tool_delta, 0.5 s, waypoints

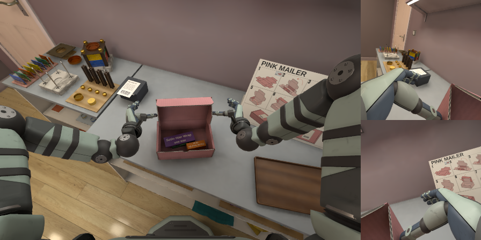R 169 525 439, -61 43 66, 73 0 68, 81, tips 12 -9 104, 18 89 104, 4 90 106, -11 90 102. L -136 521 422, 55 42 72, 79 1 -61, 81, tips 12 9 104, 18 -89 104, 3 -90 105, -10 -90 103. Base. Head 0 54. Camera 709, 0 82 58, 100 0 0

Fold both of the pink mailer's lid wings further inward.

R501498502503501499500t501496499i500501500m500500500r500500500 L501503503498500501500t501504499i500500500m500501500r500500500 B500500500
